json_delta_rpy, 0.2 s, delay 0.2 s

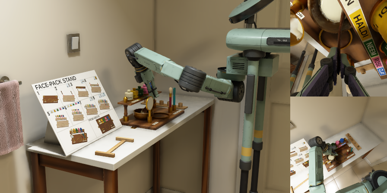R 577 134 929, -23 -37 -90, 83 -55 1, 4. Base. Camera -208 1742 1324, 45 -87 -22, -89 -46 0

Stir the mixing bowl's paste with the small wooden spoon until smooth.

{"arm": {"position": {"x": -2.6, "y": 4.8, "z": -1.6}, "rotation": {"roll": 3.2, "pitch": 1.8, "yaw": 2.6}, "grip": 0.00}}
